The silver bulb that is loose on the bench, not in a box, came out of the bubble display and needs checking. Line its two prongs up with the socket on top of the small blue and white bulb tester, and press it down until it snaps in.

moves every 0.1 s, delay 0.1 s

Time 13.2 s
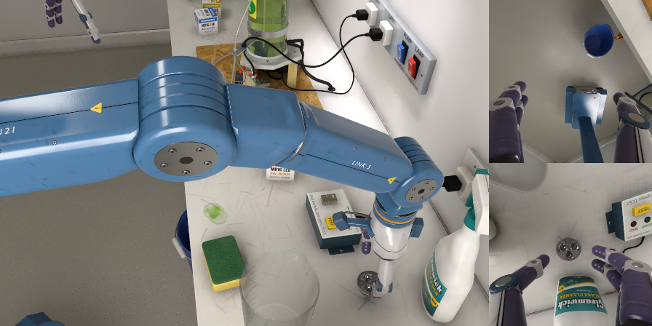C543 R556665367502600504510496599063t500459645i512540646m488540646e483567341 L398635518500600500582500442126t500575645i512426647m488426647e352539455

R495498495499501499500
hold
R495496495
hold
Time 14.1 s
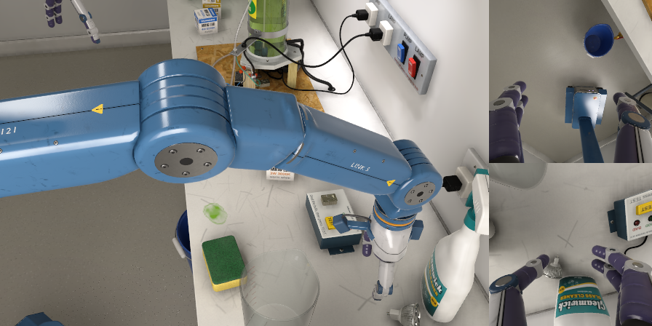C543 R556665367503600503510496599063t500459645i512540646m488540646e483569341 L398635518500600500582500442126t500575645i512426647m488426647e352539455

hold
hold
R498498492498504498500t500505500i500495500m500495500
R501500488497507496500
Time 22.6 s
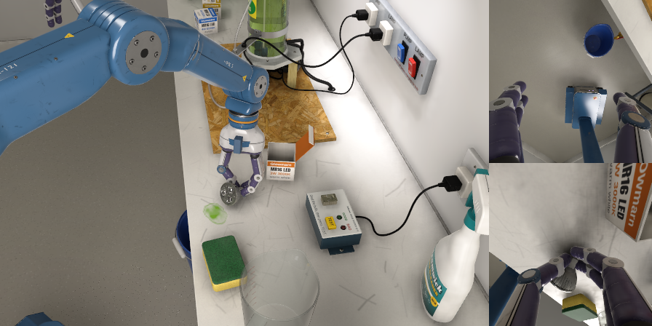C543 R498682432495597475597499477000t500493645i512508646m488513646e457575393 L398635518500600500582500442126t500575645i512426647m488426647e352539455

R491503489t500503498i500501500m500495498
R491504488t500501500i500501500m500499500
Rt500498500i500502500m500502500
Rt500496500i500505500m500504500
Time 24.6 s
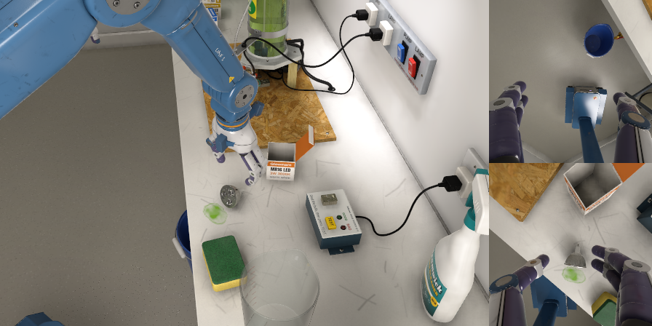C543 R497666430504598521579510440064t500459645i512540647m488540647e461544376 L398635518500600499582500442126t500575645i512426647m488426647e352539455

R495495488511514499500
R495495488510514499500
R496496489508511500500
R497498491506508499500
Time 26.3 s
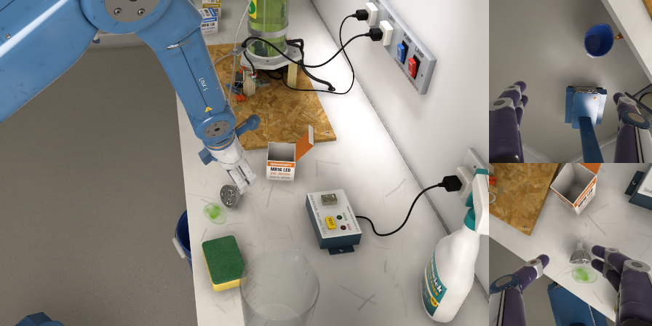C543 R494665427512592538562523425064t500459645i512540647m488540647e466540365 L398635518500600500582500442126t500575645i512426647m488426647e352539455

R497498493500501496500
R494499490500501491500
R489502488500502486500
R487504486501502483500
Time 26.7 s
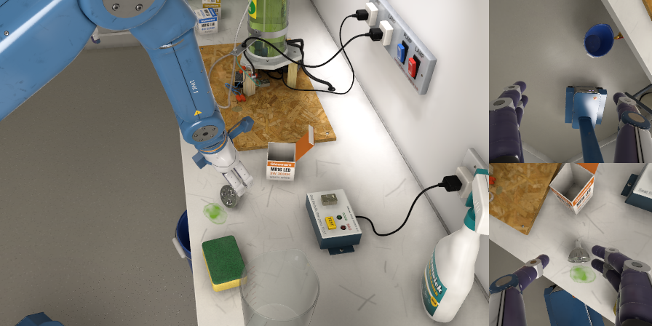C543 R493665425520590538563518425064t500459645i512540647m488540647e465539365 L398635518500600500582500442126t500575645i512426647m488426647e352539455

R485505485502502482500
R485506485503501482500
R487507485504500483500
R488509486505499483500
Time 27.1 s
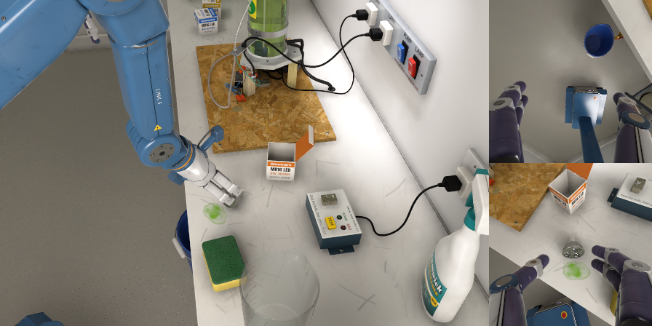C543 R488667420542581540565504424064t500459645i512540647m488540647e460539373 L398635518500600500582500442126t500575645i512426647m488426647e352539455

R490509488506498483500
R491510490508498483500
R494511492510499484500
R497512495512499486500
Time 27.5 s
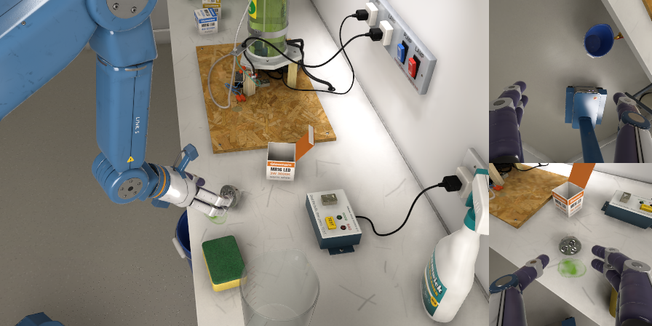C543 R484671416558565548566496425064t500459645i512540647m488540647e458550384 L398635518500600500582500442126t500575645i512426647m488426647e352539455

R499512497513499487500
R501512498513499487500
R501509499510499490500
R500506499507499494500
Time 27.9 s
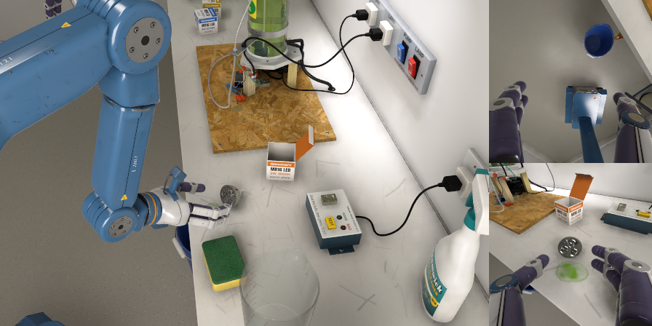C543 R484676416567545559567497426064t500459645i512540647m488540647e458568391 L398635518500600500581500442126t500575645i512426647m488426647e352539455

R500502499504500497500
hold
hold
hold
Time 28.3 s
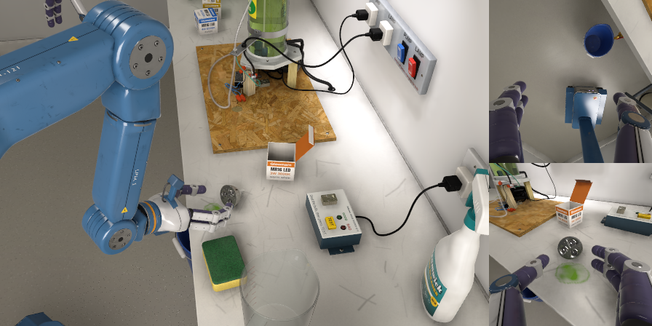C543 R485676416569540561567498426064t500459645i512540647m488540647e458575392 L398635518500600500582500442126t500575645i512426647m488426647e352539455

R502500501
R505502504
R509505507500500499500
R511506509501499499500
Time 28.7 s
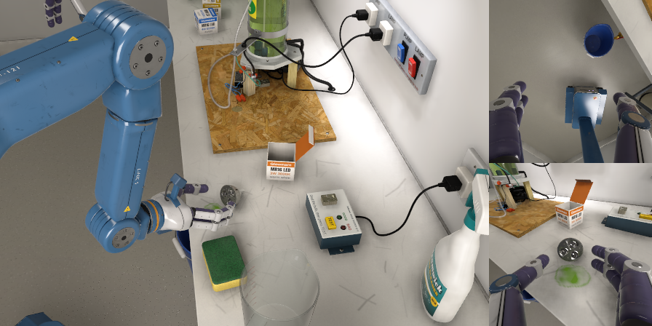C543 R486677417569540561567498426064t500459645i512540647m488540647e458575392 L398635518500600500582500442126t500575645i512426647m488426647e352539455

R511506509
R509505507
R506503505
R503502503
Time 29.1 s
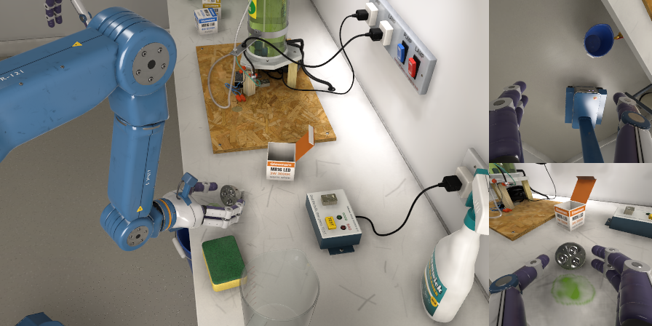C543 R491680421569538562567498426064t500459645i512540647m488540647e459577391 L398635518500600500582500442126t500575645i512426647m488426647e352539455

hold
R500500499
hold
hold
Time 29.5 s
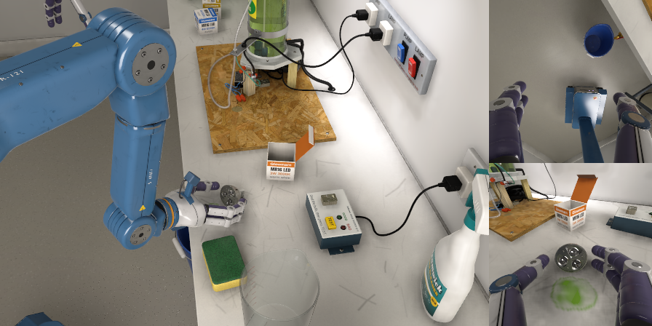C543 R491680422568539562567498426064t500459645i512540647m488540647e459578391 L398635518500600500582500442126t500575645i512426647m488426647e352539455

hold
hold
hold
hold
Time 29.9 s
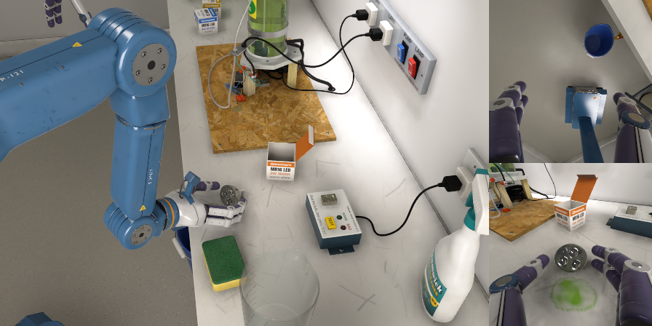C543 R491680422568539562567498426064t500459645i512540647m488540647e459577391 L398635518500600500582500442126t500575645i512426647m488426647e352539455

hold
R498499498501501499500t500512500i500488500m500488500
Rt500503500i500498500m500498500
Rt500503500i500497500m500497500
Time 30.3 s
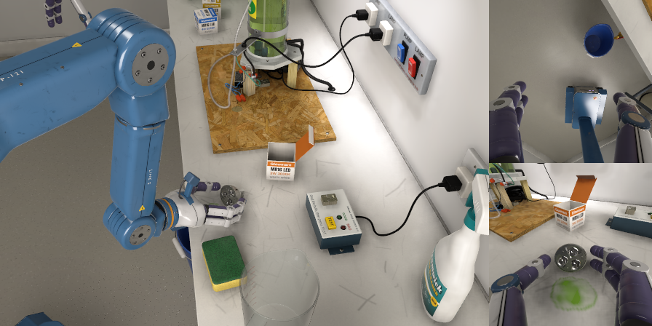C543 R491680422569538562567499426053t500464646i512535647m488535647e459578392 L398635518500600500582500442126t500575645i512426647m488426647e352539455

Rt500505500i500495500m500495500
Rt500505500i500495500m500495500
Rt500505500i500495500m500495500
Rt500503499m500498499
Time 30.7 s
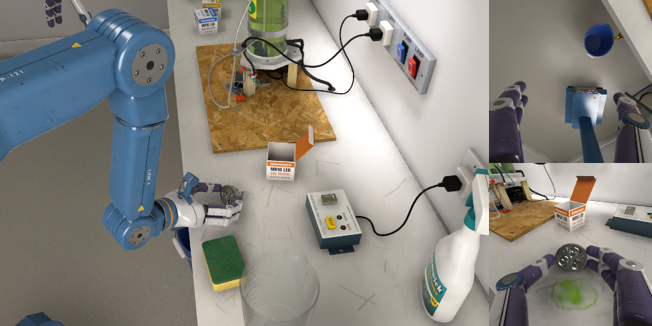C543 R491680422569538562567499426046t500468646i512531647m488531647e459578392 L398635518500600500582500442126t500575645i512426647m488426647e352539455

Rt500506499i500496499m500495499
Rt500510497i500493498m500493498
Rm500492498
Rt500510498i500492499m500492499
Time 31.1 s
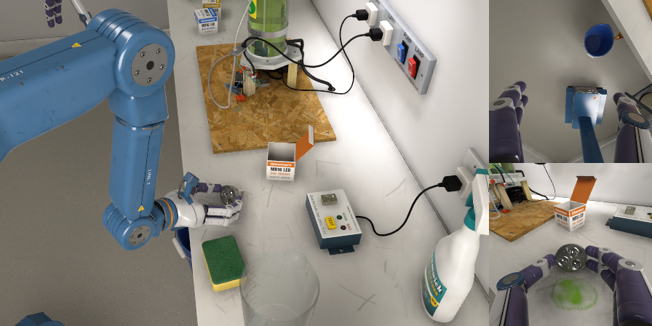C543 R491680422569538562567499426043t500470645i512530646m488530646e459578392 L398635518500600500582500442126t500575645i512426647m488426647e352539455

hold
hold
R499494498501500500500
R499489498500500501500
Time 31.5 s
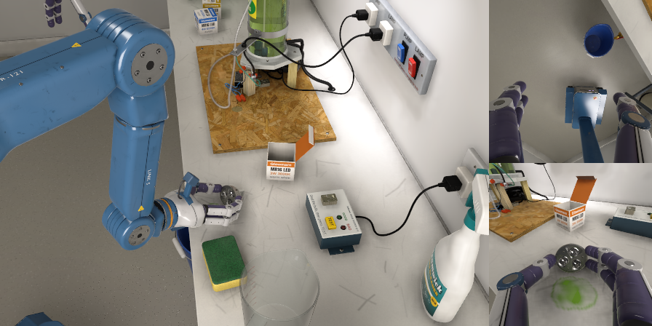C543 R491680422569537562567499426043t500470645i512529647m488530647e459578392 L398635518500600500582500442126t500575645i512426647m488426647e352539455

R500482499497501505500
R501478499493501508500
R502476500492500511500
R503477500491499513500
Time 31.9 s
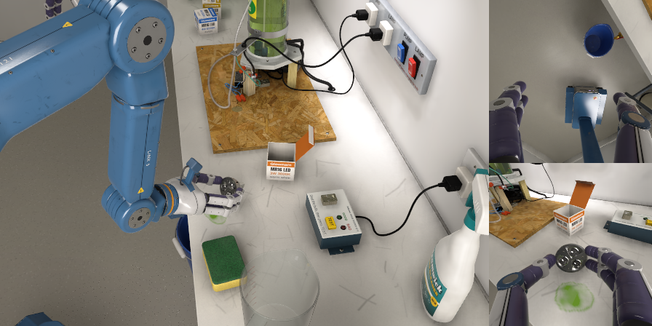C543 R491673422567546558566500425043t500470645i512529647m488530647e459568390 L398635518500600499582500442126t500575645i512426647m488426647e352539455

R505477501492499515500
R507478502493499515500
R508478503494499516500
R509480503495498516500
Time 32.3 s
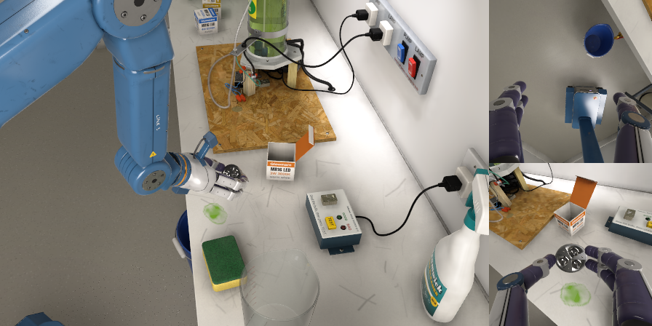C543 R494664424552567553567507426043t500470645i512529647m488530647e463544374 L398635518500600499582500442126t500575645i512426647m488426647e352539455

R511482503496497516500
R513484503497495515500
R513485502496493514500
R511486500496491513500
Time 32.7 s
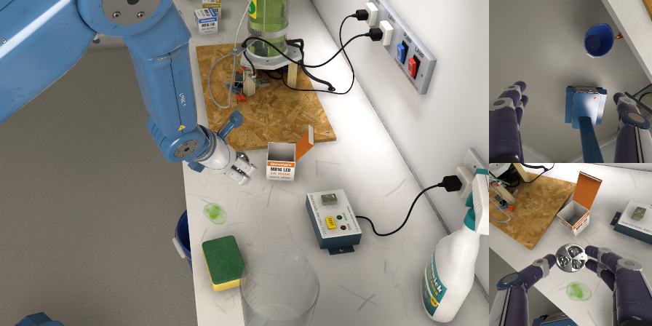C543 R497658426536578552568516429043t500470645i512529647m488530647e466538361 L398635518500600499582499442126t500575645i512426647m488426647e352539455

R504488496497490511500
R499494490495492508500
R497497487495496503500
R493497486497499500500
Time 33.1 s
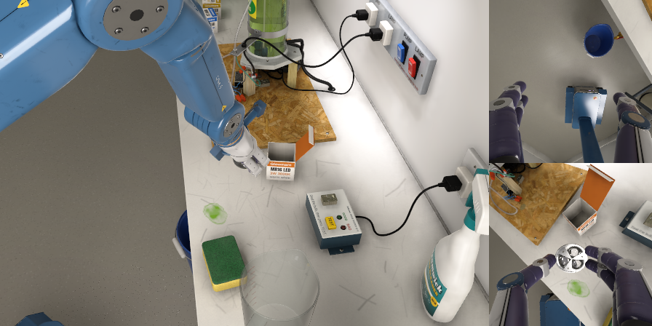C543 R501656428518585550574522436043t500470645i512529647m488530647e469538354 L398635518500600500582500442126t500575645i512426647m488426647e352539455

hold
hold
hold
hold
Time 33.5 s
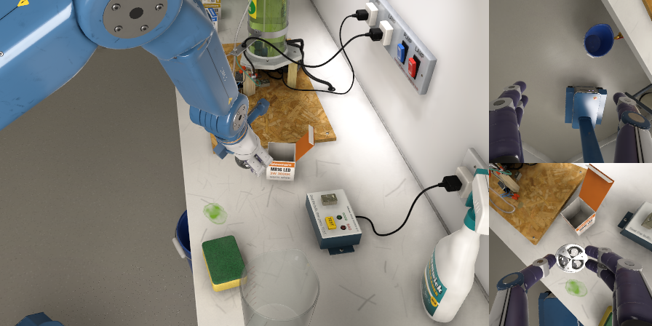C543 R502656428518585549574521436043t500470645i512529647m488530647e469538354 L398635518500600500582500442126t500575645i512426647m488426647e352539455

hold
hold
R488497485
R488496484
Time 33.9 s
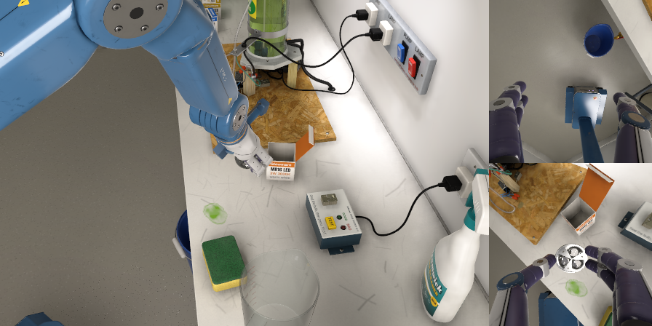C543 R502656428518585549574521436043t500470645i512529647m488530647e469538355 L398635518500600500582500442126t500575645i512426647m488426647e352539455

hold
R489496485
hold
hold
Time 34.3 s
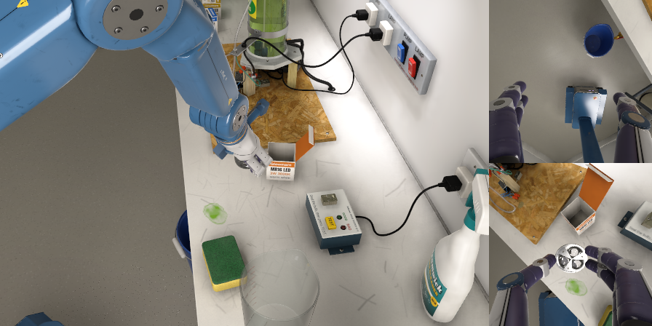C543 R502656428517585549574522437043t500470645i512529647m488530647e469538354 L398635518500600500582500442126t500575645i512426647m488426647e352539455

R498492481495501499500
R508490480491501498500
R515489481488495495500
R517491483488490493500
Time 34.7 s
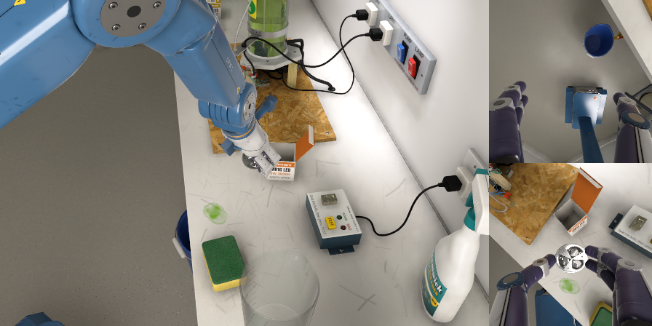C543 R508654425519590540576513436043t500470645i512529647m488530647e468537354 L398635518500600500582500442126t500575645i512426647m488426647e352539455

R520491485488489493500
R525492487488488493500
R527493488488488495500
R528493488488487496500
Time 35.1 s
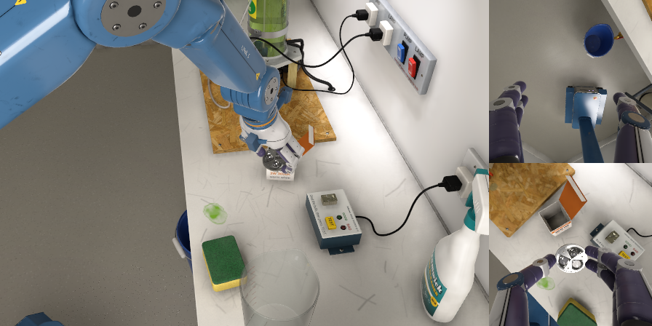C543 R517652422520593531585499447043t500470645i512529647m488530647e468537354 L398635518500600500582500442126t500575645i512426647m488426647e352539455

R529494488488487496500
R528495489488486497500
R527496489489486498500
R524497490490485499500
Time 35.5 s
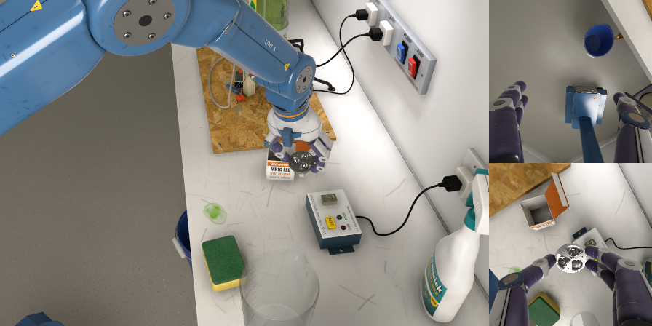C543 R529650419519596519594489466043t500470645i512529647m488530647e470542358 L398635518500600500582500442126t500575645i512426647m488426647e352539455

R522499490490485500500
R519501491491484501500
R517502492492484501500
R514503492492484501500
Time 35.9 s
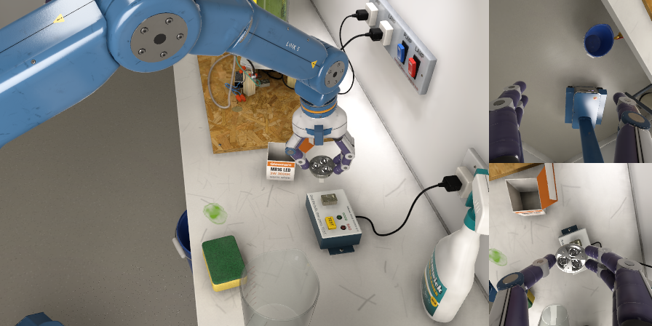C543 R538651416514598511599487490043t500470645i512529647m488530647e472549363 L398635518500600500582500442126t500575645i512426647m488426647e352539455

R509506491493484502500
R504510491493485503500
R501513492495491501500
R498513493496497500500
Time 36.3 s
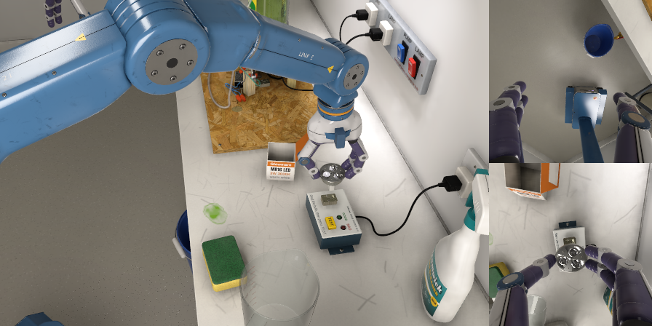C543 R543654415509600504599491513043t500470645i512529647m488530647e473560368 L398635518500600500582500442126t500575645i512426647m488426647e352539455

R495509492
hold
hold
hold
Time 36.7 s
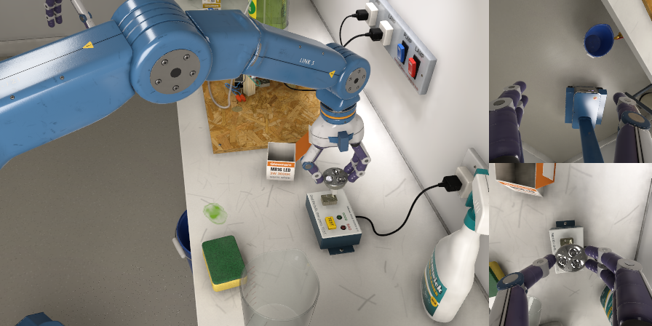C543 R544656415510600502598490514043t500470645i512529647m488530647e473564370 L398635518500600500582500442126t500575645i512426647m488426647e352539455

hold
R490503492499500501500
hold
R490503491
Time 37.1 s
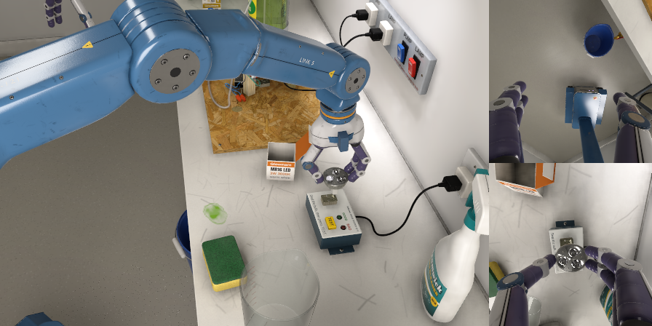C543 R544656415510599503598490515043t500470645i512529647m488530647e473564370 L398635518500600500582500442126t500575645i512426647m488426647e352539455

R490503491
hold
hold
hold
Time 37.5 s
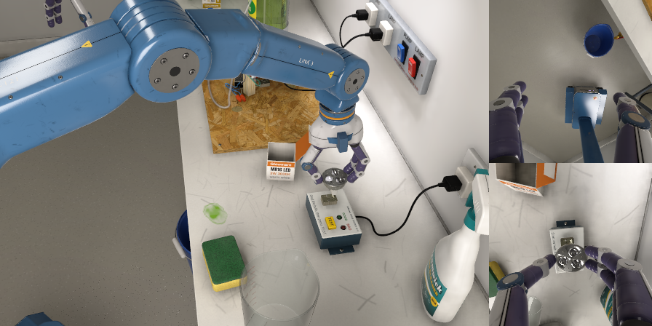C543 R544657415510599503598490515043t500470645i512529647m488530647e473563369 L398635518500600500582500442126t500575645i512426647m488426647e352539455

hold
R491504492
R491504493
hold
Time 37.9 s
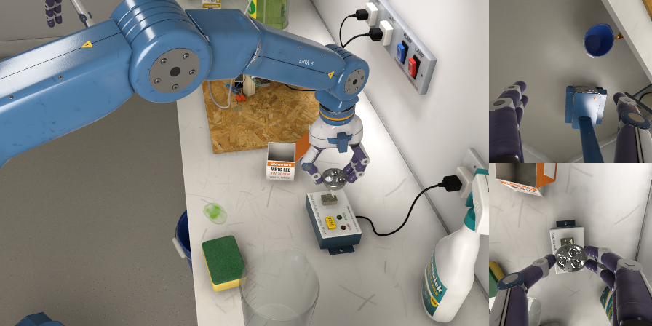C543 R544657415510599503598490515043t500470645i512529647m488530647e473564370 L398635518500600500582500442126t500575645i512426647m488426647e352539455

hold
R490503492
hold
R490505492499500503500
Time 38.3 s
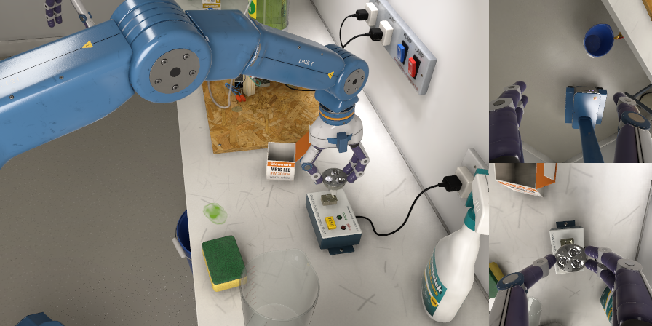C543 R544657416510599503598490515043t500470645i512529647m488530647e473564370 L398635518500600500582500442126t500575645i512426647m488426647e352539455

R489509493499500505500
R486511493499499505500
R486510492
R488507491
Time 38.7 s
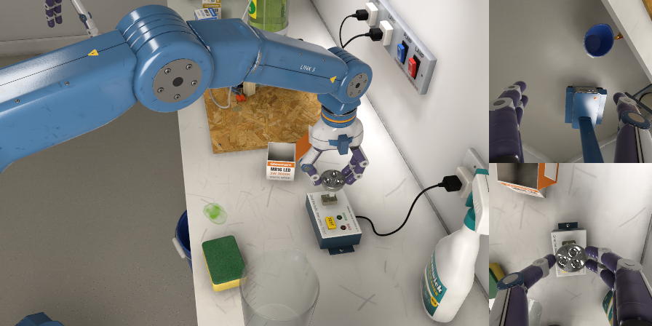C543 R543659416506600503599493516043t500470645i512529647m488530647e474568371 L398635518500600500582500442126t500575645i512426647m488426647e352539455

R488506490
R488506490
R488506490
hold
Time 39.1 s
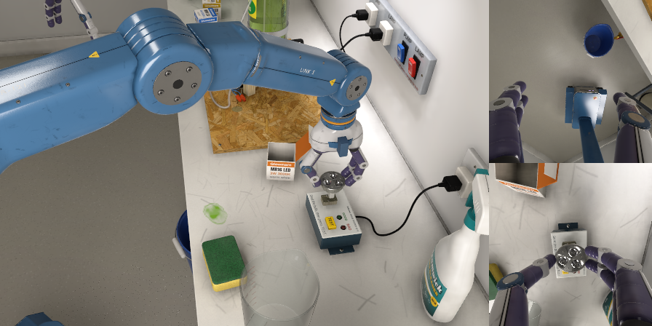C543 R544660416506600503598493516043t500470645i512529647m488530647e474569371 L398635518500600500582500442126t500575645i512426647m488426647e352539455

hold
R487504490
hold
hold
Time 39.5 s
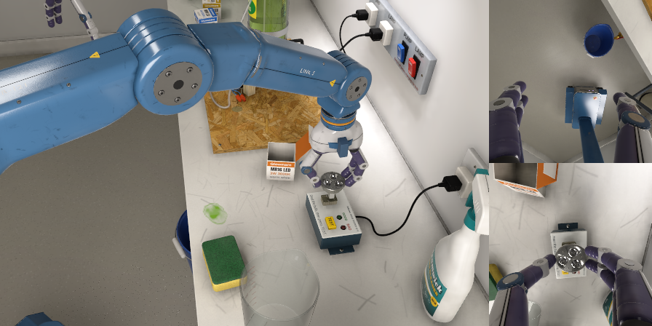C543 R543660416506600503598493516043t500470645i512529647m488530647e474569371 L398635518500600500582500442126t500575645i512426647m488426647e352539455

hold
hold
R487505490
hold
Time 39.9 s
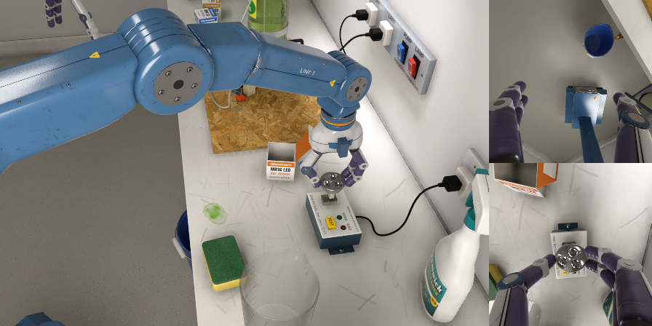C543 R544660416506600503598493516043t500470645i512529647m488530647e474569371 L398635518500600500582500442126t500575645i512426647m488426647e352539455

hold
hold
hold
hold
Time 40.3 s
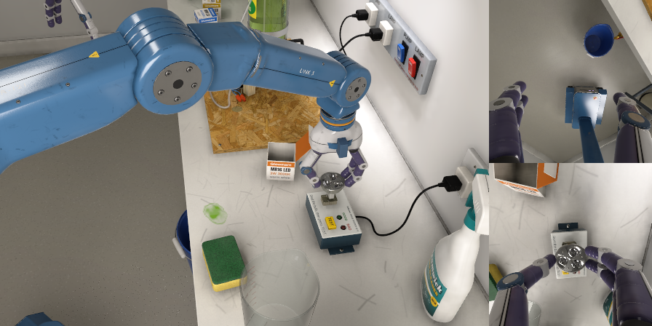C543 R543661416507600503598493516043t500470645i512529647m488530647e474569371 L398635518500600500582500442126t500575645i512426647m488426647e352539455

R487505490
hold
hold
R490505491
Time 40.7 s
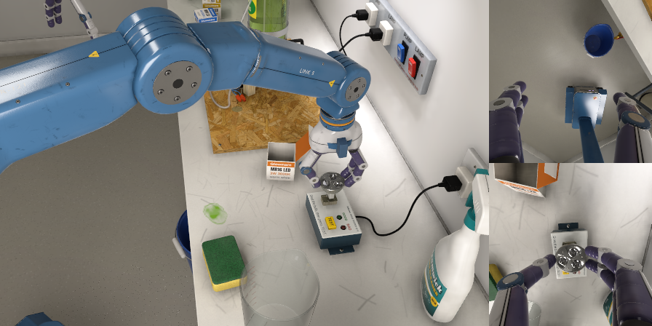C543 R543661416507600503598493516043t500470645i512529647m488530647e474569371 L398635518500600500582500442126t500575645i512426647m488426647e352539455

R492504491
R488505491
R485505490
R487503491
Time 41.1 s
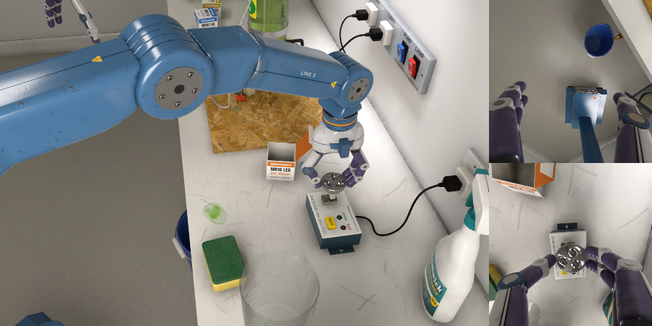C543 R544661417506600503598493516043t500470645i512529647m488530647e474571371 L398635518500600500582500442126t500575645i512426647m488426647e352539455

R490502491
R489501491
hold
R488501491
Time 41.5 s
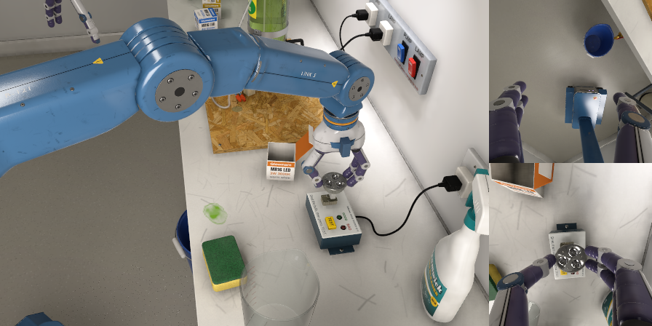C543 R545661417506600503599494516043t500470645i512529647m488530647e474572372 L398635518500600500582500442126t500575645i512426647m488426647e352539455

hold
hold
Rt500508498i500493498
hold
